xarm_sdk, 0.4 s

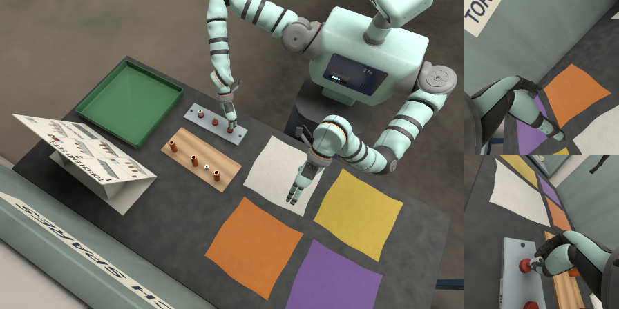R 347 -348 63, 6 -1 -100, 71 71 4, 9, tips 13 29 104, 18 50 105, 4 51 105. L 552 -19 267, 0 0 -100, -100 0 0, 81, tips 13 10 103, 18 -89 104, 3 -89 105. Base. Camera 874 -79 1028, -38 -19 -91, -47 88 2
right.set_servo_cartesian([347.1, -348.0, 62.8, 178.0, 2.6, 134.9])
right.set_gripper_position(96)
right.move_thumb(12.8, 28.8, 104.2)
right.move_index(17.5, 49.9, 104.7)
right.move_middle(3.7, 51.1, 105.4)
left.set_servo_cartesian([551.6, -19.0, 267.0, 179.9, 0.1, -90.0])
left.set_gripper_position(850)
left.move_thumb(12.7, 10.3, 103.3)
left.move_index(17.8, -89.0, 104.3)
left.move_middle(3.5, -89.5, 105.3)
base.move(0.0, 0.0, 0.0)

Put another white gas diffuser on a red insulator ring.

right.set_servo_cartesian([347.8, -348.4, 48.4, 178.0, 2.6, 135.0])
right.set_gripper_position(0)
right.move_thumb(12.9, 36.7, 101.6)
right.move_index(17.3, 47.0, 103.7)
right.move_middle(3.7, 46.8, 104.0)
left.set_servo_cartesian([551.6, -19.2, 267.1, 179.9, 0.1, -90.0])
